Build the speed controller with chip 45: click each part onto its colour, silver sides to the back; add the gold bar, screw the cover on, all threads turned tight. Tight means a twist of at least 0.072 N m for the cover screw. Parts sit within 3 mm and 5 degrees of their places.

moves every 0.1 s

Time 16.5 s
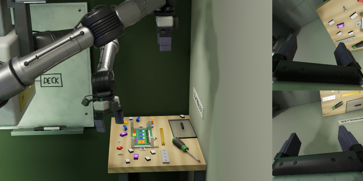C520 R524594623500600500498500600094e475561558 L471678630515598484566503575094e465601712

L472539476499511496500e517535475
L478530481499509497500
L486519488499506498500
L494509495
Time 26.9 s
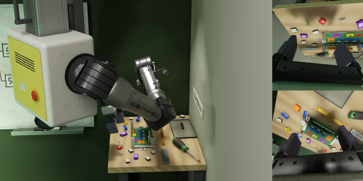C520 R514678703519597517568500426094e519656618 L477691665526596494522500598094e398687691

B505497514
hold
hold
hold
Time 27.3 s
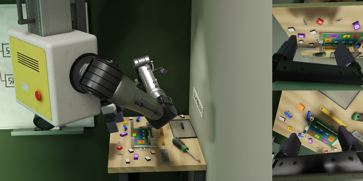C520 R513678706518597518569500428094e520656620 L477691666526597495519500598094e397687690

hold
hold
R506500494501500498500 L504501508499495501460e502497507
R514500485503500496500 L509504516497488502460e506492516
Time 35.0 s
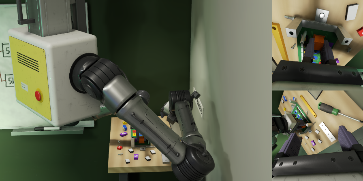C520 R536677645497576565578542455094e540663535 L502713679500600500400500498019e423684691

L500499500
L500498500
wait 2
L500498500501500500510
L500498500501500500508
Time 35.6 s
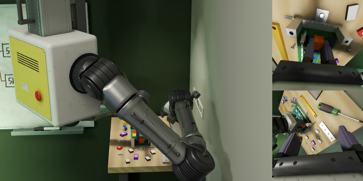C520 R536676644497576565578542455094e540663536 L502713679500600501400500497019e423684691

hold
hold
hold
hold
L500499500
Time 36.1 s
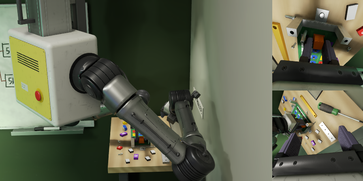C520 R536676644497576565578542455094e540663536 L502712679500600501400500497027e423684691

L500497500
R496503499498498499460 L500492500
R489508497495495497460 L501486501
R478515495491491493460 L502480507502500497500
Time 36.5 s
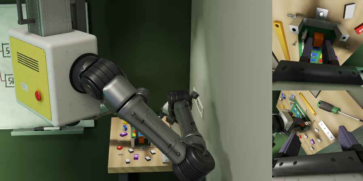C520 R534678644496578563581540456094e541663536 L502709679500600501400500497027e424683691

R465524492486486489500 L505476516506500493500
R456530489482481487500 L508474528510500488500
R452533488480479487460 L512473538514500484500e491488524
R451533487480478489460e492514531 L514473544516500481500
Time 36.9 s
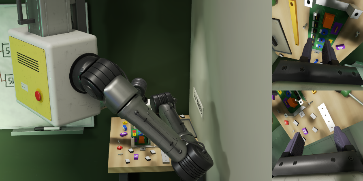C520 R517689640497591541594516471070e540666544 L506698690516598514401516498027e422680698

R450532487480477491462e489515534 L514474544516500481500
R451532487479476492500e490513536 L511478536514500484500
R453530488480476494500e497503542 L508484525510500489500
R461526489483480496500e504495541 L505491514505500493500
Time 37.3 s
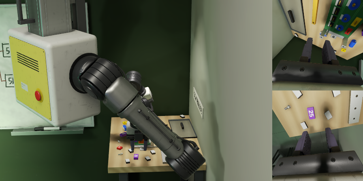C520 R497703635499599513600501502034e537671559 L511689704537587531408538504027e418676705

R472518491487486497500e506491534 L502496506502500497500
R484510494492492499500e504493522
R493504498e502496510
hold
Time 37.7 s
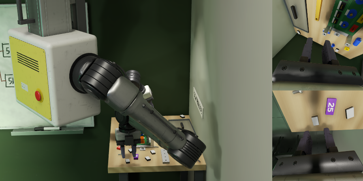C520 R489708633500600500599500516032e539668569 L511688706540586533409541504027e417676706

hold
hold
R500504500
R500508499
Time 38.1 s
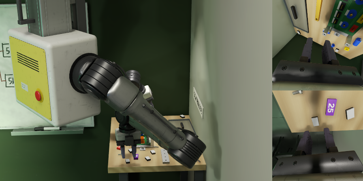C520 R489709633500600500599500516032e539668569 L511688706540586533409541504027e417676706

R500513499500499500500
R499517500
R499517500500499500500
R499515500
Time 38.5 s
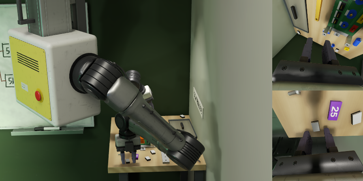C520 R488715633500600500598500517032e538669568 L511688706540586533409541504027e417676706

R500510500
R500506500
R500502500
hold
R500500500500500500478
hold
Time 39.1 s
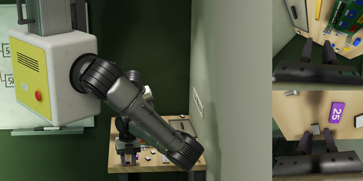C520 R488718633500600500598500517032e537670568 L511688706540586533409541504027e417676706

hold
hold
hold
hold
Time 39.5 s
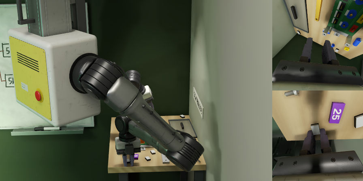C520 R488718633500600500598500517015e537670568 L511688706540586533409541504027e417676706

hold
R500500500500500500494
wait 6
R500497500 L496498497498505501494
R500494500 L490496492496511502500
R500489501 L480493486492519504500
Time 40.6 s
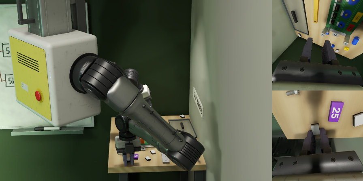C520 R488716633500600500598500517015e538670568 L509687704541588526409539512027e415675707

R499484503501499501500 L473491480489526505500
R496476511506498503500 L469489477486531504500
R492471520512497505500 L468487475486533502500
R487468532519496507500e500499507 L467486475486534500500
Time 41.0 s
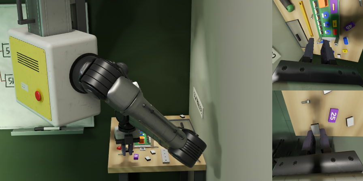C520 R486706639495599512598502521015e540667570 L496682695540591491419540544021e405672713

R482467541524494508500e497501508 L466486475485534498500
R480466545527493509500e496502509 L465486475484533495500
R480465546528493509500e496501509 L466485475484532493500
R482465544527494508500e494503509 L467486475485531491500
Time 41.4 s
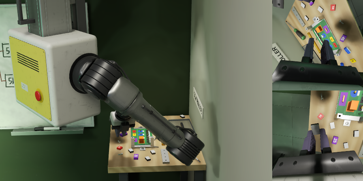C520 R479691657482587546595503531015e538668574 L482676685534583455449556565021e392668717

R484467540525495507500e498498512 L469486477485529490500
R487476531520496505500e504493512 L475489483488522492500
R492484521514498503500e504494509 L484492489492515494500
R496492510507499502500 L493496494496507497500
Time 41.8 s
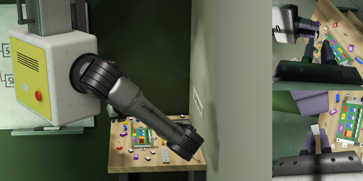C520 R474682669475571565593500536015e539666578 L472672679526571435474570566021e384666717

hold
hold
R501500500 L500500500500500500500
hold
L501502498
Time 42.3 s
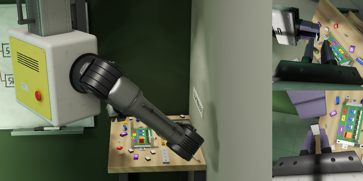C520 R474682669474571566593501536015e539666579 L472672678526571434475571566021e383666717

L502505496
L504508492499501501500
L505510491
L504509491
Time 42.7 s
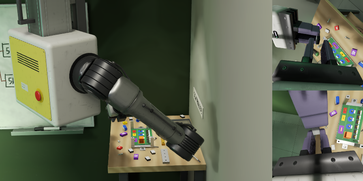C520 R474682669474571566593500536015e539666579 L474675675525571433475571566021e385668716

L503507493
L502505495
L501504497
L500502498
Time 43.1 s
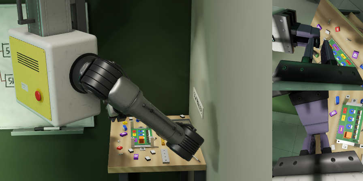C520 R474682669474571566593500536015e539666579 L474677673525571434474571566021e386669714

hold
hold
L501500500500500500479
hold
L500500500
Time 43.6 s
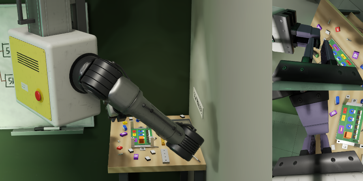C520 R474682669474571566593501536015e539666579 L474677673525571434475571566021e386669714

hold
hold
hold
hold
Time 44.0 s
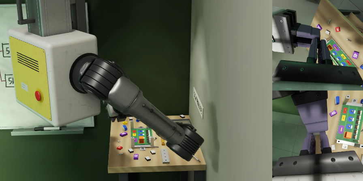C520 R474682669474571566593501536015e539666579 L474677673525571434475571566007e386669714

hold
hold
hold
R500500500500500500512
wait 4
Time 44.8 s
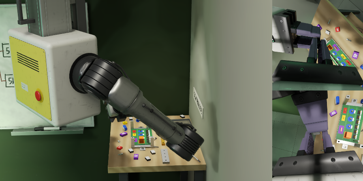C520 R474682669474571566593501536027e539666579 L474677673525571434474571566007e386669714

hold
R501498498 L500499501
R502495495 L499497503
R501492492 L500495506501499502500
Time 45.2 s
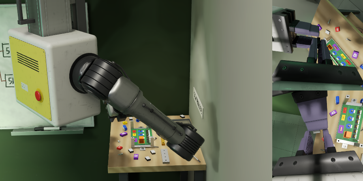C520 R475681668474571566593500536027e539666578 L474677674525571434474571566007e385669715

R498490488 L501495508501497504500
R487494487 L508501508503492508500
R472504489 L516510506506487514500
R458513493e470524510 L523518504509482519500
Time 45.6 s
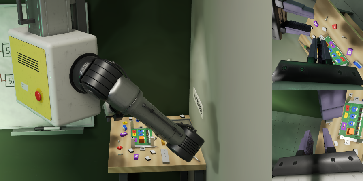C520 R469679664474571566593500536027e538668578 L477678677523576440460564566007e390668716

R452518495e463528511 L527523504510478521500
R457516496e466524510 L529524503511476521500
R469512497 L530524502512475520500
R483507498 L531523503513474518500
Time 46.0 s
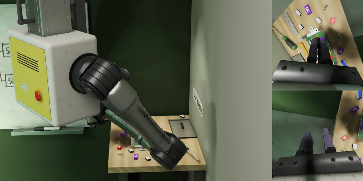C520 R452686663474571566593500536027e524677582 L489687678515590459424537554007e407671714

L530524504514473516500
L529524503514473514500
R500499500 L529523503515472512500
L528522503514473510500
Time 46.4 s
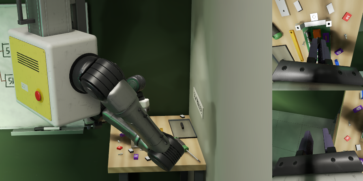C520 R450686662474571566593500536027e523678583 L501697679506598483404510524007e422673707

R500500500 L525522503513476508500
L518521502510482506500
L510519501507490503500
L504516501503495501500
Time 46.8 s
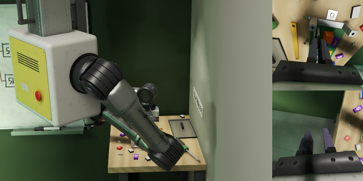C520 R451686662474571566593500536027e523678583 L510706679500600499400500499007e432675700

L501512500
L500506500
L500502500
hold
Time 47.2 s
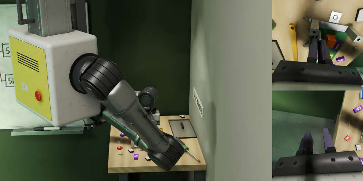C520 R450686662474571566593501536027e523678583 L510709679500600500400500497007e432675699

hold
L500501500
L500502500
L500504499
L500506499
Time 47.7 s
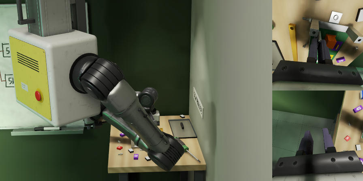C520 R450686662474571566593501536027e523678583 L510710679500600499400500497007e432676699

L500509500
L499511500
L499514500
L499516500501500500500
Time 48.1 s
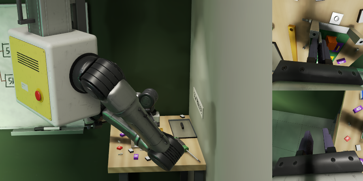C520 R450686663474571566593500536027e523678583 L510711679500600499400500497007e431676699

L499516500
hold
L499511500
L499507500
L499503500
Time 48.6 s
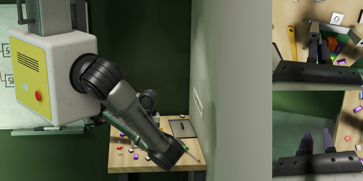C520 R450687662474571566593501536027e523678583 L510712679500600499400500498007e431676699

L499500500
L500499500
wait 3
L500499500500500500510
L500499500500500500508
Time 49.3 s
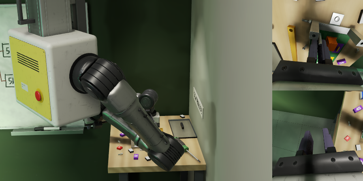C520 R450686662474571566593501536027e523678583 L510712679500600500400500497007e431676699

hold
hold
hold
hold
L500499500
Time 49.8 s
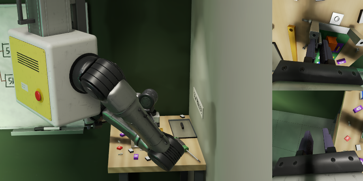C520 R450686662474571566593501536027e523678583 L510711679500600500400500497015e431676699

L500496500
L499491501
L499485502
L496480509500499500500e499492511
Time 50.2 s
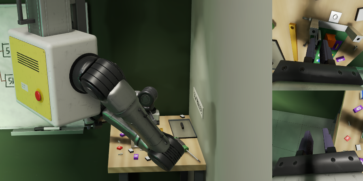C520 R450686662474571566593501536027e523678583 L510708680500600500400500497015e432675699

L490477519500497500500e493485523
L483478531500496500521e485477537
L478482540500495500500e478475539
L476488546500494500500e473480532
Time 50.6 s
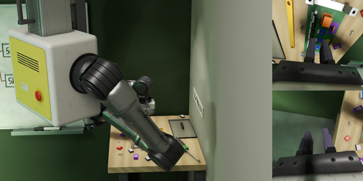C520 R450686662474571566593501536027e523678583 L504699691500600500400500492015e426667712

L475493546500493500500e470486523
L475498546500493501500
L475502546500494501500
L475507547500494500500
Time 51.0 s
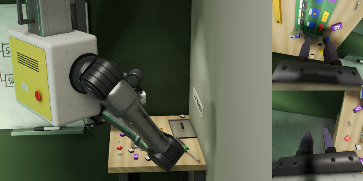C520 R450686662474571566593501536027e523678583 L494697711500600500402500483036e414662721

L475511547500494500500
L476516546500494500500
L477519544500494500500
L480518537501494500500
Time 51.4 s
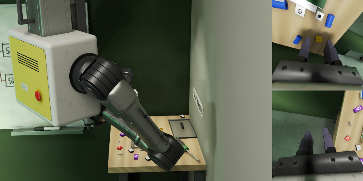C520 R450686662474571566593501536027e523678583 L485703730500600500403500474036e403660724

L485515527501496500500
L492510515500498500500
L497504506
hold
